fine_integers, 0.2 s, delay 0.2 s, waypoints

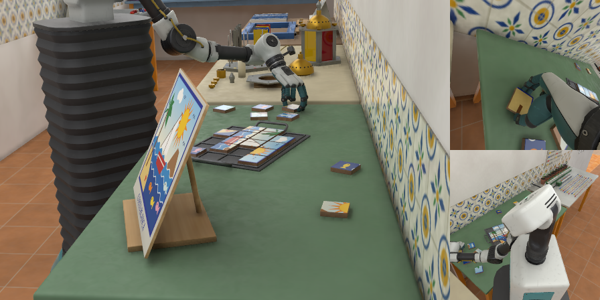R 476 -465 815, 0 0 -100, 14 -99 0, 54, tips 15 11 124, 24 80 126, 6 80 126, -10 40 66, -21 39 60. Base. Camera -856 -2083 1341, 52 80 -31, 83 -55 -4
47635,-46496,81544,-31303,-2268,-10,5352,1506,1150,12446,2387,7972,12570,603,8033,12561,-959,4004,6560,-2133,3868,5980,0,0,0

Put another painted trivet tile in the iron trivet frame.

47629,-46507,82064,-31326,-2137,-8,3689,1600,2652,12322,2282,7148,12523,606,7290,12427,-954,4002,6046,-2003,3954,5461,48,31,-5
